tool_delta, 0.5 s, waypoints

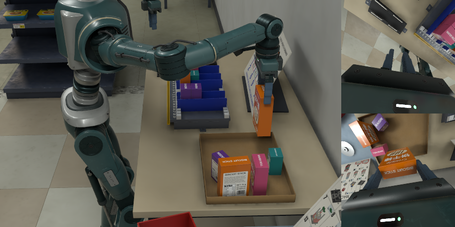R 267 656 1215, 1 100 -2, -1 2 100, 89. L -96 694 1936, 0 100 0, 37 0 -93, 24. Base. Camera 1797, -1 51 86, 100 3 0

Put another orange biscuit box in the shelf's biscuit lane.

R577685465499502500497 L500500500500500500500 B500500500
